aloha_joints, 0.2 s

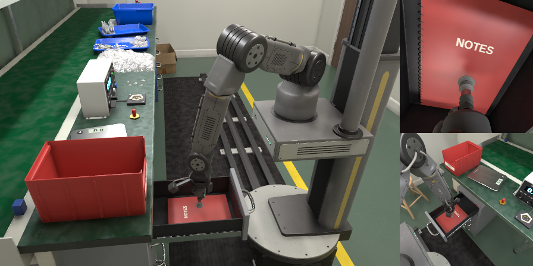R joints -37 62 -11 110 53 12 -48, 419 178 38, 2 0 -100, 47 -88 1, 40. Torso joints 358. Base. Camera 505 952 801, -10 -85 -52, -99 11 0
[-0.649, 1.090, -0.193, 1.918, 0.918, 0.204, -0.840, 1.00, 0.358, 0.000, 0.000, 0.000]

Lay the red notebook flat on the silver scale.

[-0.637, 1.116, -0.190, 1.893, 0.914, 0.220, -0.840, 1.00, 0.358, 0.000, 0.000, 0.000]
